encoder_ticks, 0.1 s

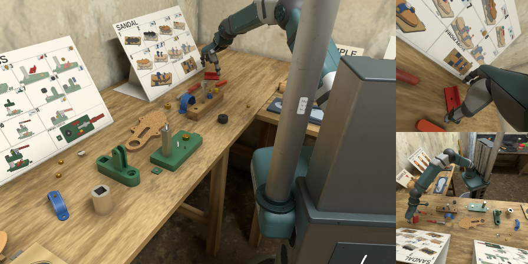R joints -26 45 72 22 -18, 711 320 52, 16 -13 -98, 76 65 4, 58, tips 15 -3 125, 15 96 125, 6 44 74. Torso joints 484. Base. Camera -554 339 554, 83 2 -55, 4 -100 3
1753,2561,2865,2300,1841,58,15,-3,125,15,96,125,6,44,74,484,0,0,2048

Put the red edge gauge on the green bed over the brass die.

1780,2541,2925,2230,1699,58,15,-3,125,15,97,126,6,44,74,484,0,0,2048
